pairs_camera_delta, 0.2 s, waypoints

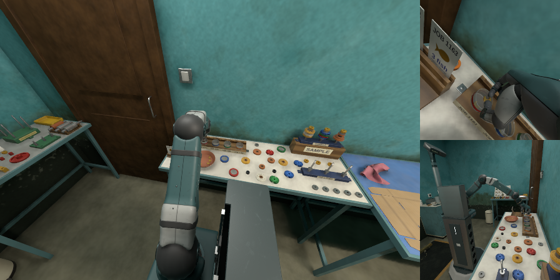R -39 -3 1009, 0 78 63, 10 -63 77, 4, tips 18 33 106, 19 59 108, 7 44 65. Base. Head -79 39. Camera 1497, 0 -77 -63

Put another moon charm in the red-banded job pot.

position x=-1 y=+2 z=+14 rotation rx=+0.4 ry=-0.1 rz=-0.4 grip=-4 thumb thumb_x=+0 thumb_y=+2 thumb_z=-2 index index_x=+0 index_y=-4 index_z=-2 middle middle_x=+0 middle_y=+0 middle_z=+0 | base forward=+0 left=+0 turn_left=+0.0 | head pan=+0.1 tilt=+0.0
